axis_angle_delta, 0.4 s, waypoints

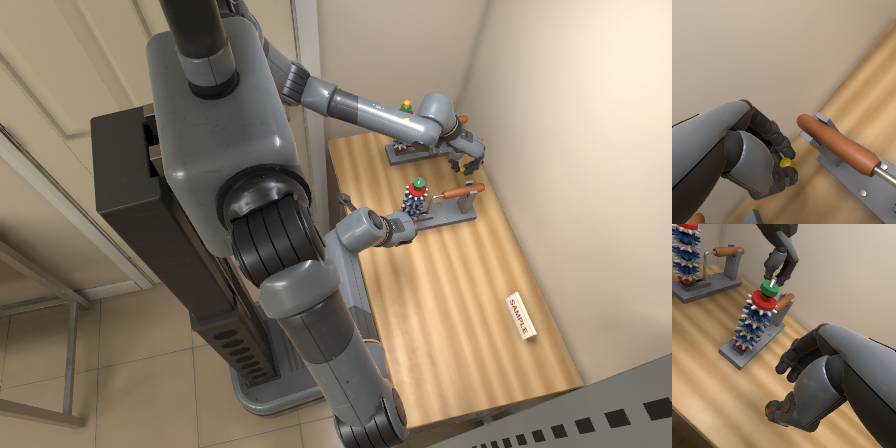R 331 -49 169, -2 15 -99, 99 11 -1, 34, tips 17 22 124, 26 72 125, 6 72 125, -13 40 66. L 596 98 135, 1 0 -100, -92 38 -1, 8, tips 16 -34 123, 24 -58 125, 6 -58 124, -13 -40 61. Base. Camera 72 -495 1129, 13 47 -87, 95 -30 -2

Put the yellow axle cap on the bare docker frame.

right position: 0.0 0.0 0.0; gripper: 3.4; thumb: 0.0 0.0 0.0; index: 0.0 0.0 0.0; middle: 0.0 0.0 0.0; ring: 0.0 0.0 0.0
left position: -6.5 -0.3 7.1; rotation: -0.02 0.97 -0.25 0.5; gripper: 0.0; thumb: 0.1 -1.1 -0.3; index: -0.1 0.6 -0.2; middle: 0.0 0.5 -0.2; ring: 0.0 -0.1 -0.3
